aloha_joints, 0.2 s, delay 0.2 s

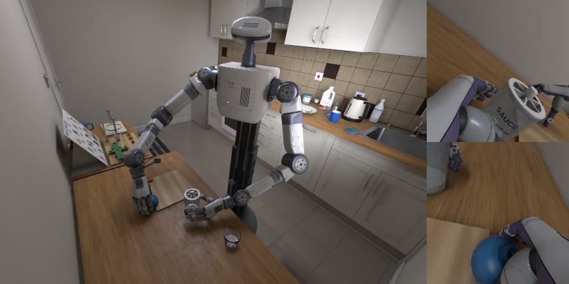R joints 43 33 -56 60 83 -51 -35, 598 -205 883, -18 9 -98, 70 71 -7, 96, tips 15 -11 123, 20 100 126, 4 104 125, -12 105 122, -28 102 103. L joints 13 23 -46 76 -29 14 134, 521 -4 919, 8 -97 -24, -100 -8 0, 96, tips 15 9 124, 21 -103 125, 4 -104 125, -12 -104 121, -28 -102 103. Torso joints 881. Camera 1038 363 1620, -76 -41 -50, -50 86 5
[0.225, 0.400, -0.803, 1.331, -0.514, 0.241, 2.347, 1.00, 0.015, 0.009, 0.124, 0.021, -0.103, 0.125, 0.004, -0.104, 0.125, -0.012, -0.104, 0.121, -0.028, -0.102, 0.103, 0.746, 0.578, -0.975, 1.055, 1.452, -0.887, -0.608, 1.00, 0.015, -0.011, 0.123, 0.020, 0.100, 0.126, 0.004, 0.104, 0.125, -0.012, 0.105, 0.122, -0.028, 0.102, 0.103, 0.881]

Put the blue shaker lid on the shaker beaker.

[0.225, 0.388, -0.803, 1.320, -0.516, 0.239, 2.340, 1.00, 0.015, 0.010, 0.123, 0.021, -0.103, 0.125, 0.004, -0.104, 0.126, -0.012, -0.103, 0.121, -0.028, -0.102, 0.103, 0.746, 0.579, -0.975, 1.055, 1.451, -0.887, -0.607, 1.00, 0.015, -0.011, 0.124, 0.021, 0.104, 0.124, 0.004, 0.104, 0.125, -0.012, 0.105, 0.122, -0.028, 0.103, 0.103, 0.881]
